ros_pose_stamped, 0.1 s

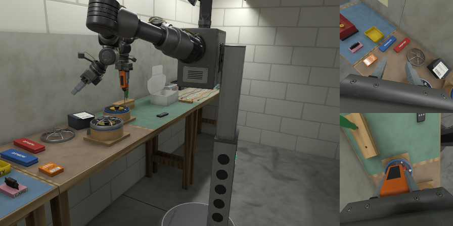R 576 -132 258, 0 0 -100, -97 22 0, 42. L 512 421 304, 66 24 -71, 34 -94 0, 50. Base. Camera -191 1304 531, 29 -91 -29, -95 -31 3
right_pose: {position: {x: 0.5758, y: -0.1316, z: 0.2582}, orientation: {x: 0.623, y: -0.782, z: 0.002, w: 0.001}}
right_gripper: {position: 0.0418}
left_pose: {position: {x: 0.5122, y: 0.4215, z: 0.3044}, orientation: {x: -0.910, y: -0.162, z: -0.376, w: 0.066}}
left_gripper: {position: 0.0497}
base: {forward: 0.0000, left: 0.0000, turn_left: 0.000}

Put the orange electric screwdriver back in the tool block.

right_pose: {position: {x: 0.6154, y: -0.1708, z: 0.2591}, orientation: {x: 0.627, y: -0.779, z: 0.007, w: -0.012}}
right_gripper: {position: 0.0298}
left_pose: {position: {x: 0.5132, y: 0.4209, z: 0.3036}, orientation: {x: -0.910, y: -0.162, z: -0.375, w: 0.066}}
